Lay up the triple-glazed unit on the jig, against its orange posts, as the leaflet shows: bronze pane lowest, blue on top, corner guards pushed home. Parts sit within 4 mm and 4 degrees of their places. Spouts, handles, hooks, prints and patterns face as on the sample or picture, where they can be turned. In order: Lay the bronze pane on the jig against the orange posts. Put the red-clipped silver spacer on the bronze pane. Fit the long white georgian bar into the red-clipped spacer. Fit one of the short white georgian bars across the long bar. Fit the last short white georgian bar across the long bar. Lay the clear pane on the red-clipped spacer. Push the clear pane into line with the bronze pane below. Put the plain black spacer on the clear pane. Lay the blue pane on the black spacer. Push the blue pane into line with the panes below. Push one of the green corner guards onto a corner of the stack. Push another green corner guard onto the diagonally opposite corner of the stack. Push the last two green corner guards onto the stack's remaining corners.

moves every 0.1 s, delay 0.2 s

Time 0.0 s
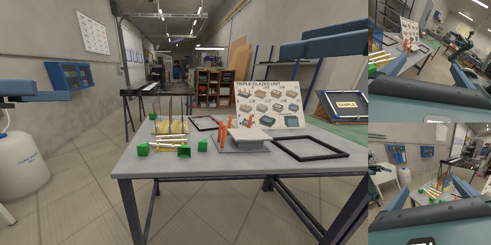C522 R544489315433506574570473566110e623547278 L444509311592508539540474412110e393579281 E497522

hold
E501510
E504535
E508564
E510583
E510579
E506554
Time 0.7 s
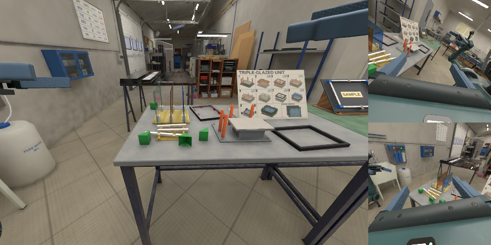C531 R545485315435506575572473564110e624544277 L446506313592508538538474411110e394576284 E498531

hold
hold
hold
hold
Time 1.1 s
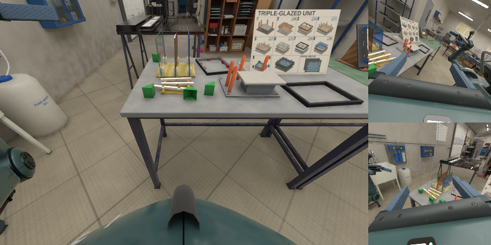C544 R548481316437506577573473563110e625540276 L448502317593508535536474410110e395572289 E500544

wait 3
R500497500 L500497500
R500493500e500493500 L500493500e500493500
R500487500e501487499 L500487500e500487499
R500482500e501482498 L500482500e501482499
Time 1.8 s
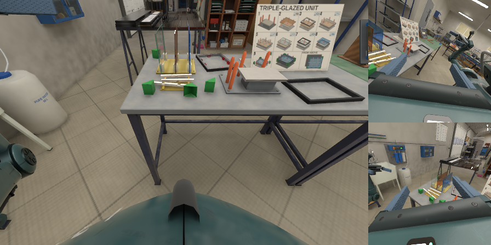C545 R548481316437506577573473563110e625539276 L448501317593508535536474410110e395571290 E500545

R500478500e500478500 L500478500e500478500
R500474500e499475503 L500474500e499474502
R500474500e498475503 L500474500e498474502
R500477500e499478502 L500477500e499477501
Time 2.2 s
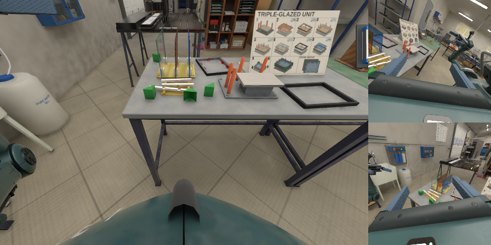C545 R548481316437506577573473562110e625539276 L448501317593508535536474410110e395571290 E500545

R500479500e500479500 L500479500e500479500
R500479500e500479500 L500479500e500479500
R500480500e500480500 L500480500e500480500
R500481500e500481500 L500481500e500481499
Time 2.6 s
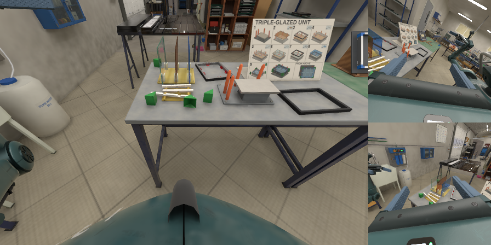C545 R548479316437507577573473563110e625537277 L448499317593508535536474410110e395569290 E500545

R500480500e500480500 L500480500e500480499
R500478500e500478500 L500478500e500479500
R500479500e500478499 L500479500e500479500
R500479500e500479500 L500480500e500479500
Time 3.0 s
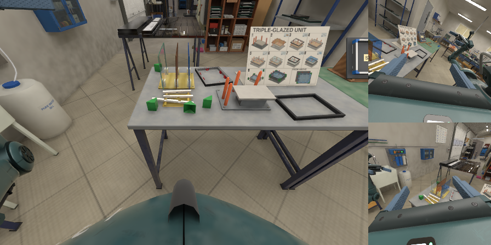C545 R548480316437507577573473563110e625538277 L448500317593508535536474410110e395570290 E500545

R500480500e500480499 L500481500e501481500
R500480500e500480500 L500480500e501480500
R500479500e500479500 L500478500e500478500
R500478500e500478500 L500477500e500477500
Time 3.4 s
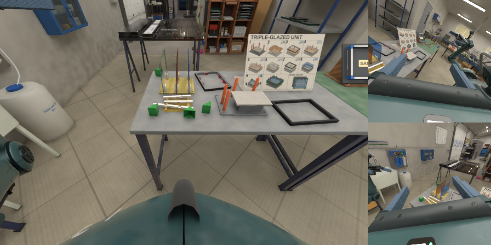C545 R548479316437506577573473563110e625538277 L448500317593508535536474410110e395570290 E500545

R500477500e500477500 L500477500e500477500
R500478500e500478499 L500479500e500479500
R500480500e500479499 L500480500e500480500
R500482500e501481499 L500482500e500482499
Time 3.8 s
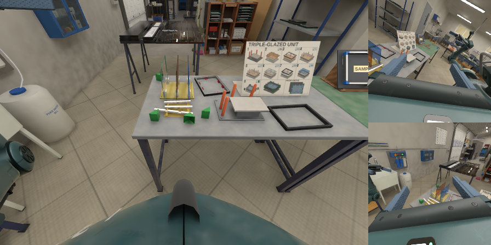C545 R548480317437506577573473563110e625538277 L448500317593508535536474410110e395570290 E500545

R500484500e501483497 L500484500e501484498
R500489500e502488497 L500489500e502489498
R500495500e501494498 L500494500
hold
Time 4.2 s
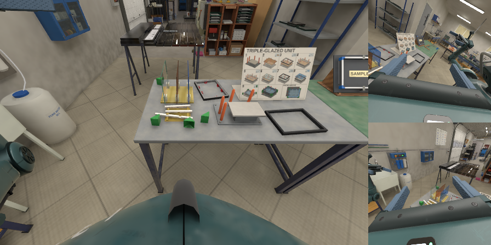C545 R548480316437506577573473563110e625539276 L448500317593508535536474410110e395571290 E500545

hold
hold
hold
B501499500
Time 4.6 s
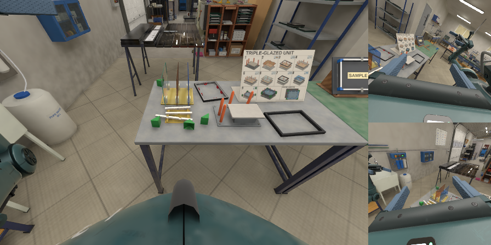C545 R548481316437506577573473562110e625540276 L448501317593508535536474410110e395572289 E500545

B503496500
B506492500
B509488500
B512484500
B514480500
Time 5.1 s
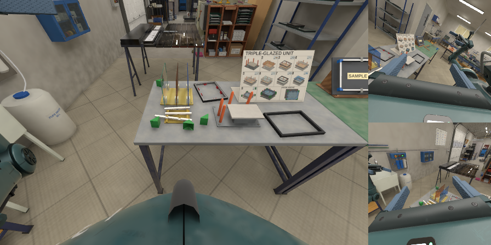C545 R548481316437506577573473562110e626539277 L448501317593508535536474410110e396571290 E500545

B517476500
B519473500
B522471499
B523469499
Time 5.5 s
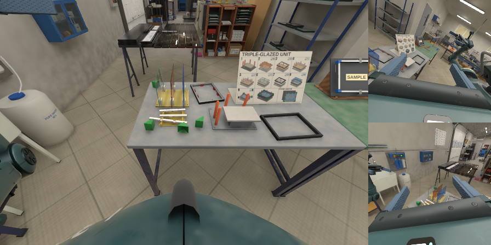C545 R548481316437506577573473562110e627539277 L448501317593508535536474410110e397571291 E500545

B525466500
B526464500
L501500500 B528462500
B529461499
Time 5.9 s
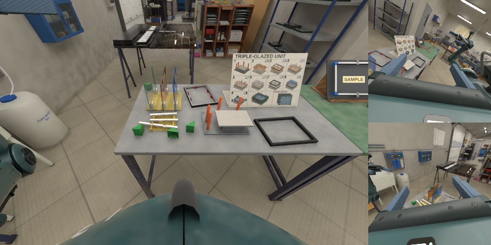C545 R548481316437507577573473562110e626539276 L448501317593508535536474410110e396571290 E500545

B529461500
B529461500
B529460500
B529460499
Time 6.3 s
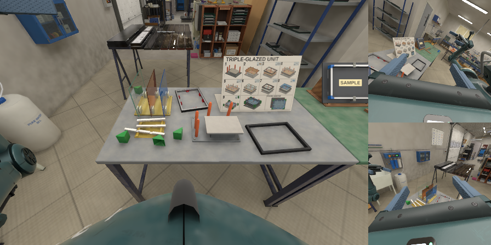C545 R548481316437506577573473562110e625539276 L448501317593508535536474410110e395571289 E500545

B528461499
B527463500
B526464500
B525466500
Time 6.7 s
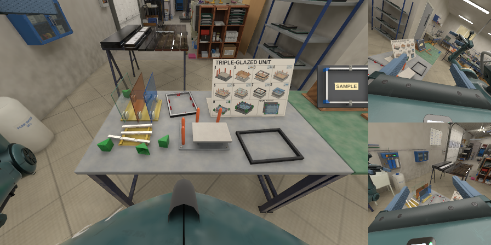C545 R548481317437506577573473563110e625539276 L448501317593508535536474410110e395571289 E500545

B524468500
B522471500
B519474499
B516477499
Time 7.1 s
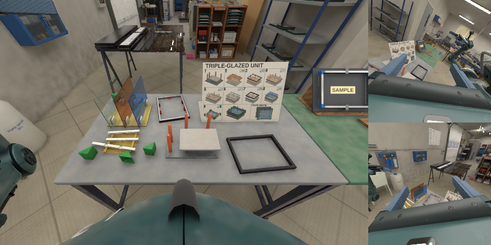C545 R548481317437506577573473563110e625539276 L448501317593508535536474410110e395571289 E500545

B514480500
B512484500
B510488500
B507492500
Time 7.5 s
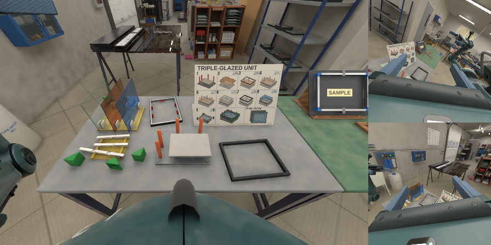C545 R548481316437506577573473563110e625539276 L448501317593508535536474410110e395571290 E500545

B503495500
hold
hold
hold
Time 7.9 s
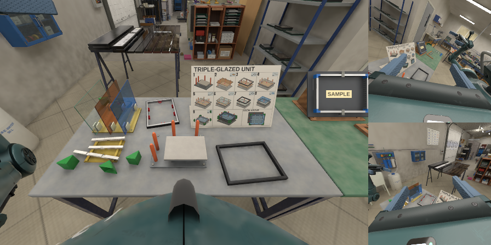C545 R548481317437507577573473563110e625539276 L448501317593508535536474410110e395571289 E500545

hold
R500500500
hold
hold
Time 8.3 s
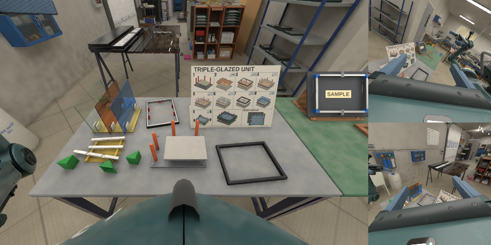C545 R548481316437506577573473562110e625539276 L448501317593508535536474410110e395571289 E500545

hold
R505515505495504500500 L494513511498495503500
R511531509491507499500 L487527523496490506500
R515542512488509498500 L482536531495486508500
R517546513486510499500 L480538533495485508460
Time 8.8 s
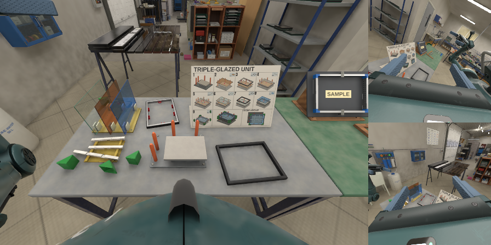C545 R548483317438508578574475562110e626540275 L447503319592510537538474411110e395572289 E500545

R518548513485511499500 L479540535495484509460e495514483
R517549513485512498500 L479541535494484509460
R517548513486511498500 L480541534494484509460
R517548512486511498500e504504481 L479541534494484509460
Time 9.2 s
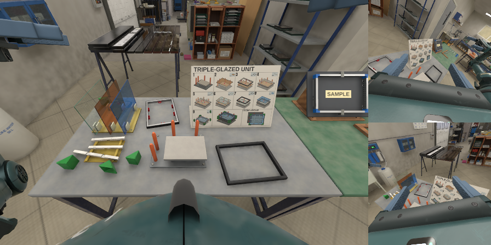C545 R555502322450525583582484555110e631544263 L439519332581523554559474423099e392578281 E500545

R518548512485511498500 L479540533494484509460
R518548512485511499500 L478539533494484509460
R517548512486511499500 L478540533495485509463e500506492
R517547511486511498500 L478540533495485509500e502506495
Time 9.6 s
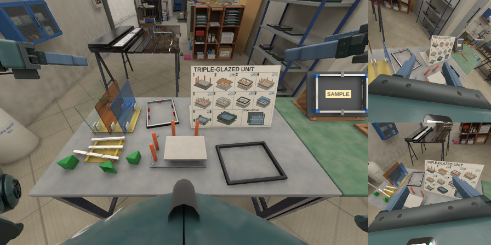C545 R562522328464543583590492543110e633546255 L430536346563538568578477441063e390582275 E500545

R518547510485511498500 L478540532494484509500
R518547510485511498500 L478539532494484509500
R518548510486511498500 L478539532495484508500
R517547511486511499500 L478539532495484508500
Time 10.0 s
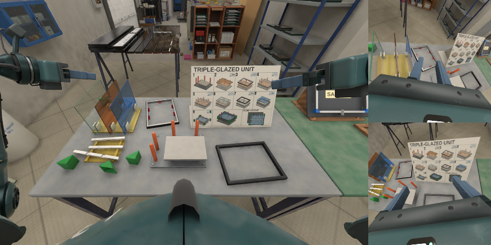C545 R569542333478560577596498529110e633547252 L421553360541551576591484461027e390584272 E500545

R517547510486512499500 L478539531494484509500
R516546510486511498500 L479538531494484509500e511503512
R515541508487510498500 L481534527495486508500e513504513
R512533507490508499500 L485527522497489506500
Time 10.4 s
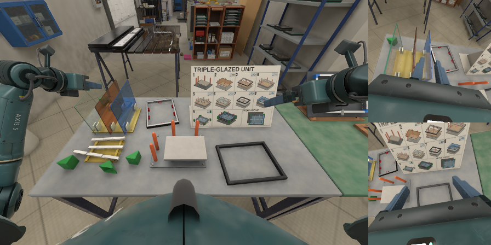C545 R577565338492577563599501511110e631554257 L410572375513562577599496487026e393584275 E500545

R507519504494505499500 L491516513498493503500
L497505505
R500500499500500500500
hold
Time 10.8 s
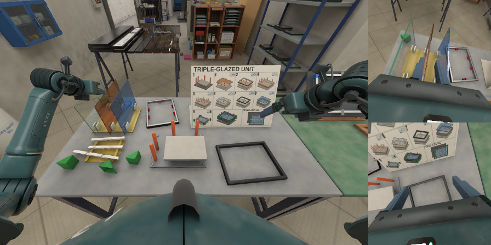C545 R582576340499585553600500502110e629558260 L404582382498566575600503500026e395585278 E500545

R500500500
hold
hold
hold
L499510510500500501500
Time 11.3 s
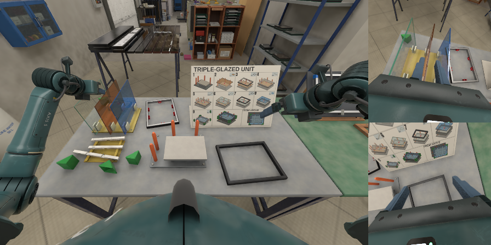C545 R582576340499585553600500502110e629558260 L404581382498566575600503501026e396585278 E500545

L498520518500501502500
L498523516499501502500
L499519508
L500516502
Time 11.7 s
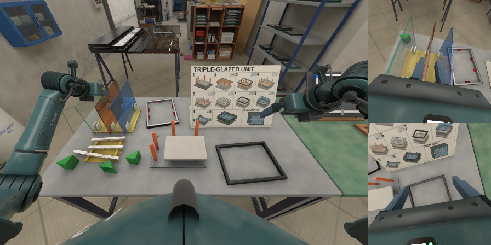C545 R582576340499585553600500502110e629558260 L404587387497566575600504500026e397585279 E500545

L500515500
L500510500
hold
hold
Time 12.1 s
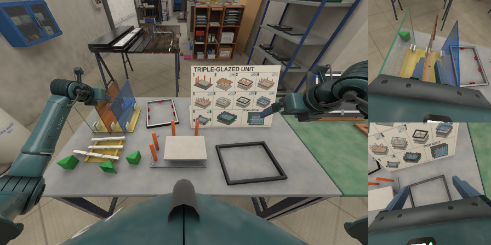C545 R582576340499585553600500502110e629558260 L404594388497566575600505500026e398587279 E500545

L499500499
hold
hold
hold
L500500500500500500474
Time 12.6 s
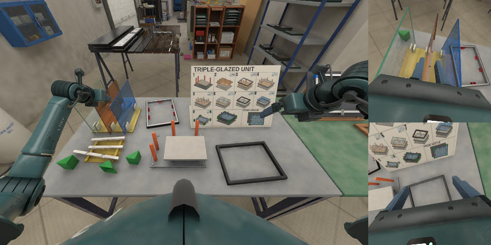C545 R582576340499585553600500502110e629558260 L403594388497566575600505500026e398587278 E500545

hold
hold
hold
hold
hold
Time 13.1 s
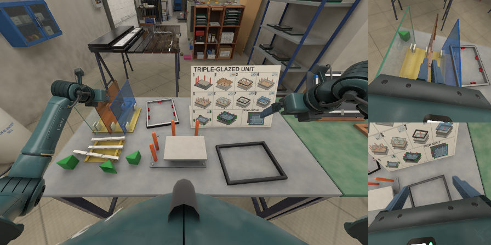C545 R582576340499585553600500502110e629558260 L403594388497566575600505500005e398587278 E500545

L501492500
L501478500
L500462501
L500455500
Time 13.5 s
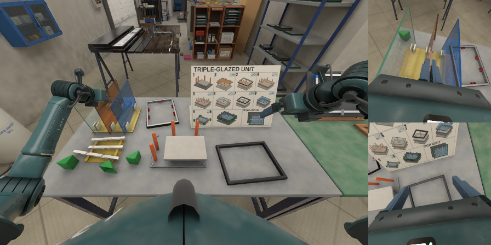C545 R582576340499585553600500502110e629558260 L403594388497567575600505500004e398587279 E500545

L500451499e499483515
L500447499e501480518
L501443500502501501500
L502442500504503502500
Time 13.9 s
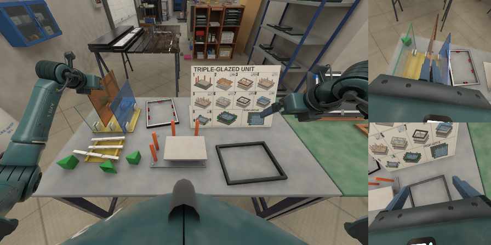C545 R582576340499585553600500502110e629558260 L403577388497567574600505500004e397580284 E500545

L503447501506506505500
L505456502508509508500
L506468502510511511500
L506477501511512512500
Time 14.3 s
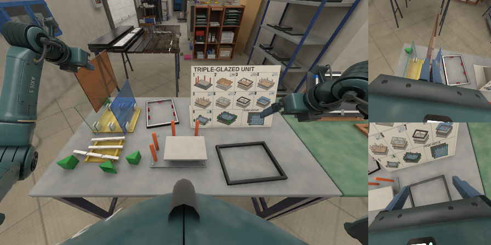C545 R582576340499585553600500502110e629558260 L404554388498564577600508496004e396569292 E500545

L507483500511513512500
L508486500510512512500e496505494
L509488499510512512500
L510490497510511512500
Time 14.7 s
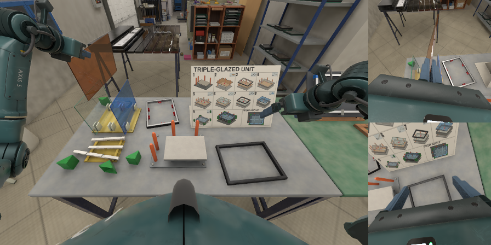C545 R582576340499585553600500502110e629558260 L407543389504552586594528479004e393567290 E500545

L510491495510511513500
L511492494510511513500
L513494494510511513500
L514496493510510514500
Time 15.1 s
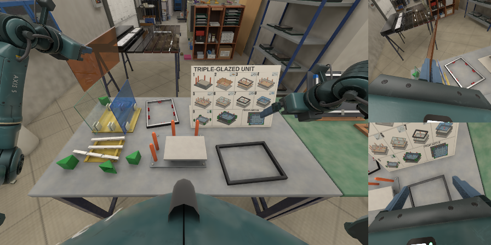C545 R582576340499585553600500502110e629558260 L411539388509542590584546470004e391569287 E500545

L516498491509510514500
L517500490509511514500
L518501489509511514500
L520503488509511514500
